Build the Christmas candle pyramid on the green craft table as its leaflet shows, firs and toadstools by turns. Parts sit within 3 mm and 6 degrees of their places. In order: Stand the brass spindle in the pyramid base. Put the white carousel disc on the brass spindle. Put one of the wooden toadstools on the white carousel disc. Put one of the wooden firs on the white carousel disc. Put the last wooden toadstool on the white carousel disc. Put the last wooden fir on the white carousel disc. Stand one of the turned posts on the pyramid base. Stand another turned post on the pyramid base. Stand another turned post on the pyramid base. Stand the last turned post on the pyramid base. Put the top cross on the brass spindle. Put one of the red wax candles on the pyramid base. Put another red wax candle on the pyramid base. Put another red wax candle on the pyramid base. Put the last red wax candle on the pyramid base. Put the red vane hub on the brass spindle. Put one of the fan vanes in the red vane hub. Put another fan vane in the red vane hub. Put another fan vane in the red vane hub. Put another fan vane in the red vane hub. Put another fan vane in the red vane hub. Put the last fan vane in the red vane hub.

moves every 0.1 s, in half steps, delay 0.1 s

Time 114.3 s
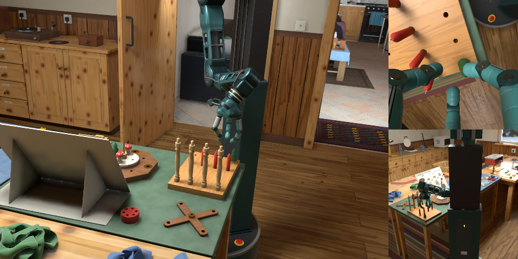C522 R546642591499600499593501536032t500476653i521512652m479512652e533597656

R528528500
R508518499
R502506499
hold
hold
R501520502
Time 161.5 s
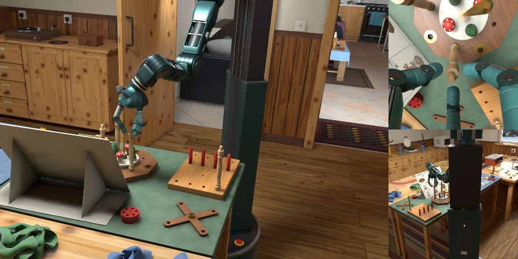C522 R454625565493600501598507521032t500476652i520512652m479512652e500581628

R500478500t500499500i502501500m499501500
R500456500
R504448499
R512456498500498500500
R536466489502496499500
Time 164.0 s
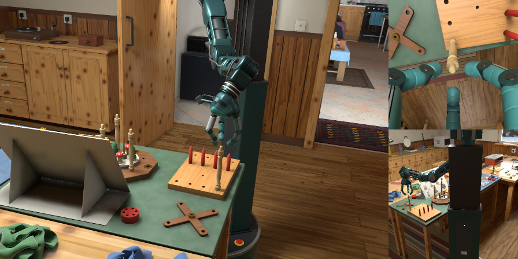C522 R531619539500600500585500553034t500475652i522513652m478513653e534569613

R498520501
R498536501
R498544501
R497538499
R498522501
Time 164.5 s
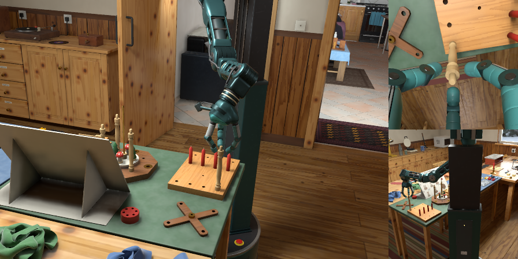C522 R531628539500600500585500553034t500475652i522513652m478513653e534569613

R500508500
hold
hold
R500498500t500502500i498499500m503499500
Rt500508500i493496500m507496500
Rt500510500i491495500m504497500
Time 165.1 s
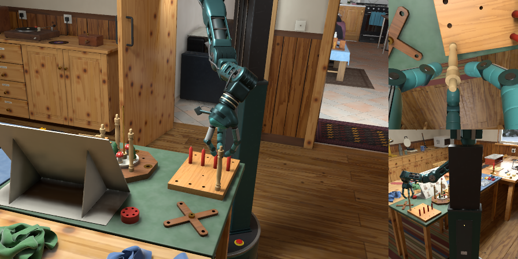C522 R531629539500600500585500553032t500476652i521512652m479512653e534569613

Rt500504500i496498500m505497500
Rt500501500i498499500m502499500
Rt500504498i495497497m507496497
Rt500510495i487493493m513492492
Rt500515493i482489489m519489489
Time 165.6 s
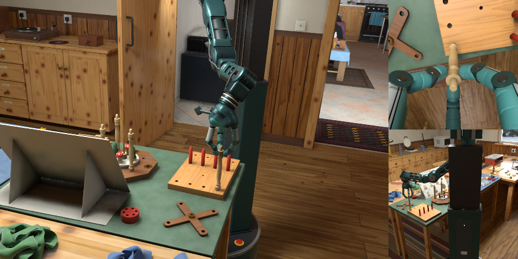C522 R530629539500600500585500553017t500484652i514508652m485508652e534569613

hold
Rt500513494m517490490
hold
hold
R500480500
R498460501
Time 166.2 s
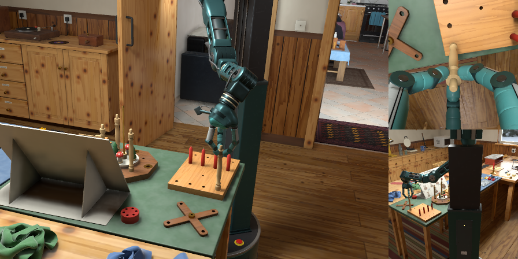C522 R530628539500600500585500553014t500485651i514508651m486508651e534569613

R493454505
R483462513500502500500
R464472528502506499500
R441480543502508499500
R423488557500510500500
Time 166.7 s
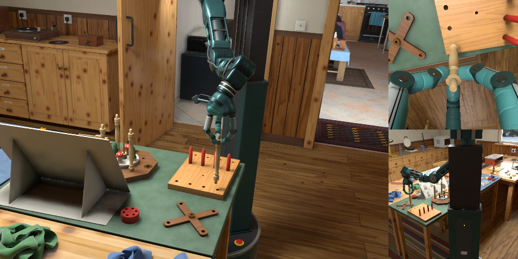C522 R525619543500600500586500551014t500485651i514508651m486508651e530574617

R415492564500512500500
R410494568502514499500
R412494567503514501500
R412496567501512502500
R411498565501512502500
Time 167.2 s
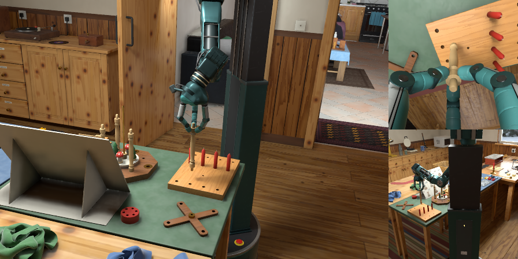C522 R503617560500600500591500541014t500485651i514508651m486508651e520585629

R411500565502514499500
R411498565502514499500
R410500568501512502500
R412502567501512502500
R414502566501512502500
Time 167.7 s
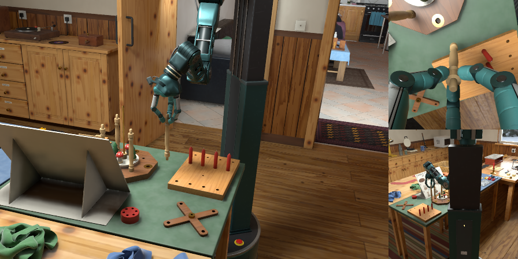C522 R480616577500600500595500530014t500485651i514508651m486508651e510591640

R415504564500512500500
R428512553500510500500
R446520539501508502500
R470528522
R488528509
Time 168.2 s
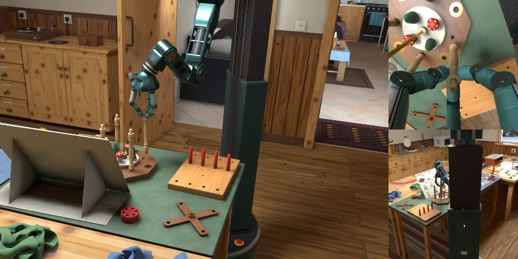C522 R461620591500600500598500522014t500485651i514508651m486508651e505593647

R498518501
hold
hold
hold
R500502500
R502506499
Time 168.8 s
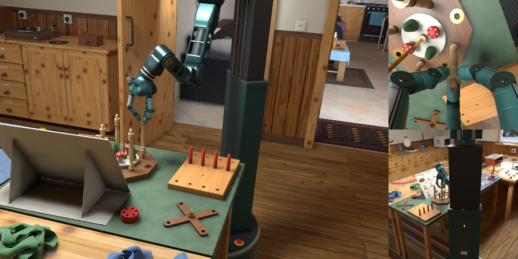C522 R461623591499600500598500521014t500485651i514508651m486508651e506593648

R502508499501502502500
R502508499
R500506500
R500506500
R500506500
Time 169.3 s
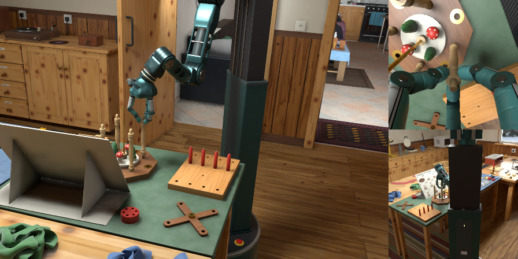C522 R461625591499600501598501521014t500485651i514508651m486508651e506594648

R500508500
R500508500
R500510500
R500510500
R500510500
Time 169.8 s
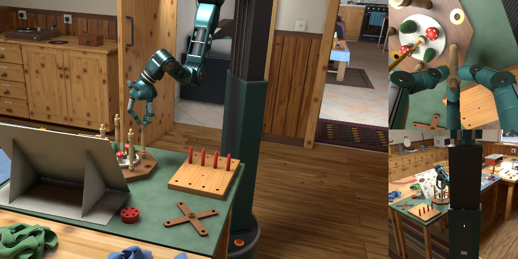C522 R461627591499600501598501521014t500485651i514508651m486508651e507594649

R500508500t500513493m517491490
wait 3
Rt500507497i491495496m509496496
Rt500500501i499500500m501500500
Rt500499500i501500500m499500500
Rt500499499i501501499m499501499
Rt500498499i501501499m499501499
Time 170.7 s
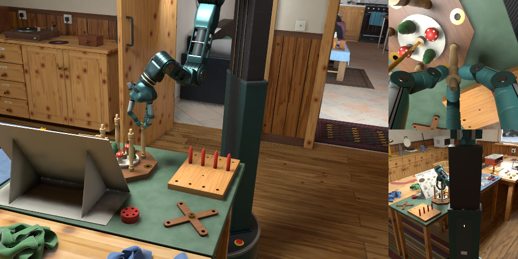C522 R461628591499600500598501521019t500483651i515509651m485509652e507594649

Rt500498500i502501500m498501500
Rt500495501i505503501m495503501
Rt500495501
Rt500496501
Rt500497500
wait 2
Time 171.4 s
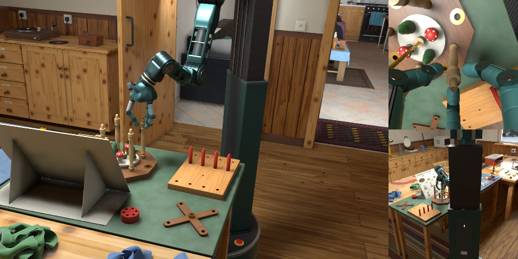C522 R461628591499600500598501521031t500476652i520512652m480512652e507594649

R500498500
hold
hold
hold
R500482500
R500464500
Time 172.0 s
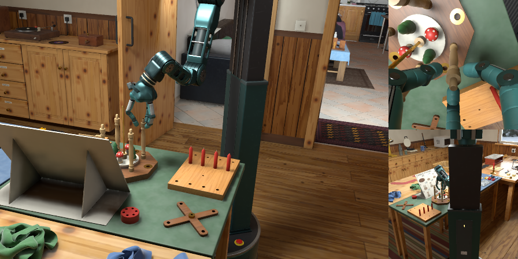C522 R461627591499600501598501521031t500476652i520512652m479512652e507594649

R502452499
R504452494
R510462481
R519476465
R530490444
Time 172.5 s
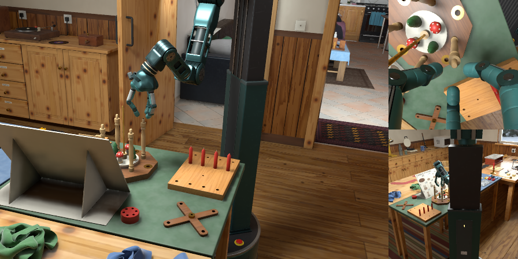C522 R463617587499600500598501521031t500476652i520512652m479512652e505591643

R540498425
R547504414
R550508411
R551510408
R549510409
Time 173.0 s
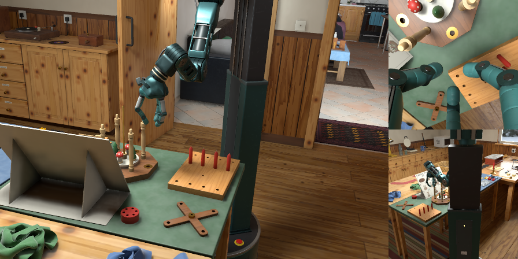C522 R475618566499600501598501521031t500476652i521512652m479512652e509583628

R548510416
R542508424
R531506441
R521504460
R510502481
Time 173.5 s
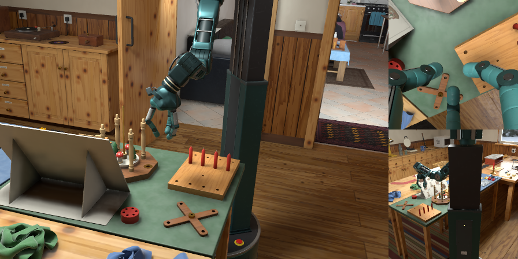C522 R484620548499600501598501520031t500476652i521512652m479512652e512573616

R504500494
hold
hold
Ri501501500m499501500
Rt500491503i508505503m492505503
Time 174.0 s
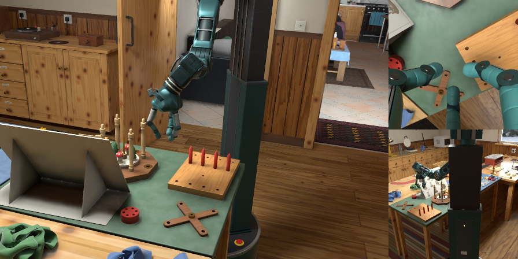C522 R485620547499600500598501521032t500476652i521512652m479512652e513572615

Rt500474505i525514505m476514505
Rt500455503i540523503m460523503
Rt500456498i542524497m458524497
Rt500468495i529517495m471517495
Rt500483496
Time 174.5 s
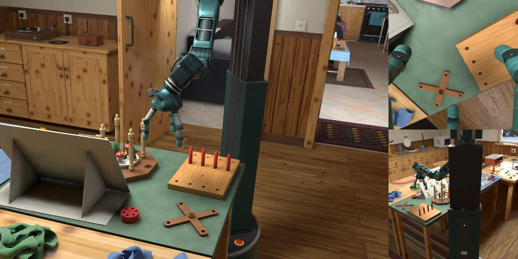C522 R485620547499600500598501521139t500422654i568539655m432539655e512572615

Rt500493498
Rm498501499
hold
R501500497500498500500t500506500i498499499m502499499
R507498491500486500500t500514500i493496500m507496500
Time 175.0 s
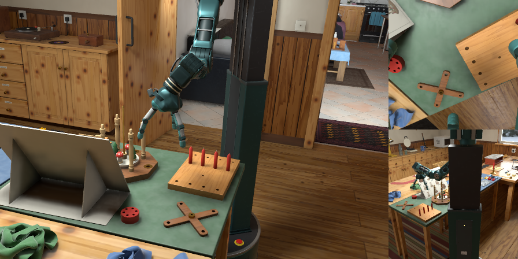C522 R485620547499600500598501521148t500417653i572542653m428542653e513572615

R515496482500472500500i490494500m510494500
R526494471499456498500t500509500i490494500m510494500
R534494464499446498500t500505500i491495500m509495500
R538492458499438498500t500504500i491495500m509495500
R540492457500434500500t500504500i491495500m510495500
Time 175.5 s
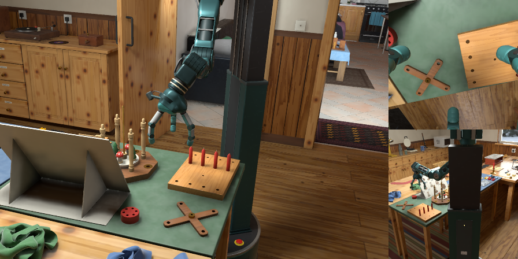C522 R492619539500600501582500558116t500433653i557533653m443533653e514571614

R538492458499436498500t500506500i491495500m509495500
R533494462499442498500t500507500i491495500m510495500
R525494469497456499500t500508500i490494500m510494500
R518498480497470499500t500508500i490494500m510494500
R509498490499484498500t500508500i490494495m510494494
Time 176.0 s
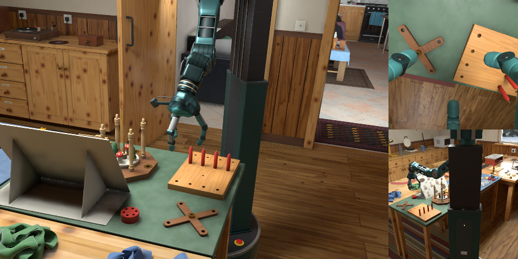C522 R500617530500600500548500588086t500444653i542524653m458524653e515568611

Rt500508500i490494490m511494489
Rt500509500i490494486m510494485
Rt500512494i490494489m510494490
Rt500512489i491495493m509495494
Rt500511486i492495497m508496498
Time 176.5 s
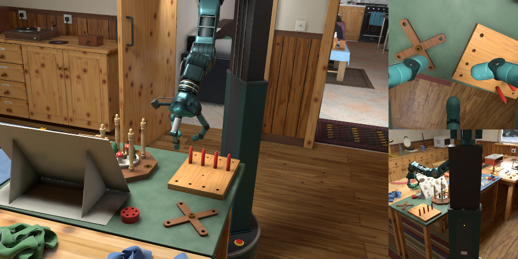C522 R500617530500600500545500589049t500461647i526515637m475514637e515567611

Rt500511489
Rt500509495i497498500 B501500501
Rt500507498 B509500508
Rt500505500 B522500521
R497502499t500494503i499499500m501499500 B537501535
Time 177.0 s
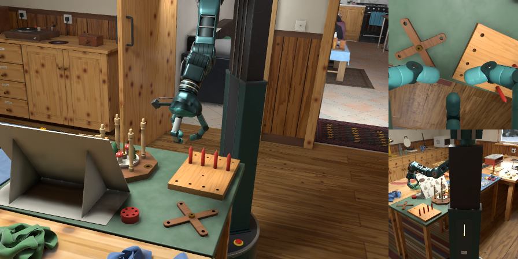C522 R501617528500600500543500590032t500474637i520512637m480512636e513567609

R492504496t500500499i495497498m504497498 B549502547
Rt500503499i500500499m500500501 B557503555
R496502495i501501500 B562503558
Rt500503500m498501501 B562503557
B558503554
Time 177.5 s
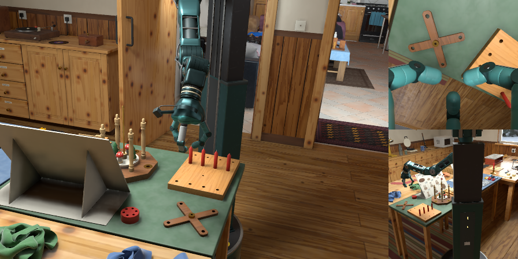C522 R503617512500600500525500597029t500476637i520511636m481511637e501567594

B551503549
B540502537
B526501523
R501498504 B511501509
R502496506498500501500
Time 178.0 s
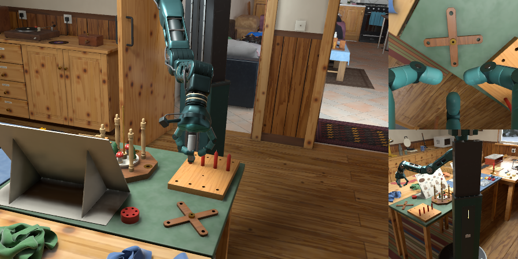C522 R507618502501600501514499599030t500476637i520511636m480511637e495567584

hold
hold
hold
hold
hold
